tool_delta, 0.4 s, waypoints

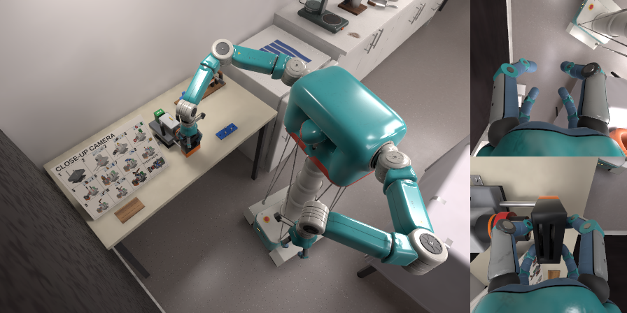R -167 1119 847, -2 100 1, 1 1 -100, 51, tips 0 -32 122, 33 0 122, 0 33 122, -33 0 122. L 240 933 297, 0 100 0, -24 0 97, 53, tips 0 33 123, 33 0 123, 0 -33 123, -33 0 123. Base. Camera 2064, 4 83 56, 100 -4 0

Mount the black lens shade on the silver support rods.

R493492500500500500485t500539474i448500456m502448457r551500457 L500500500500500500499t500500500i500500500m500500500r500500500 B500500500
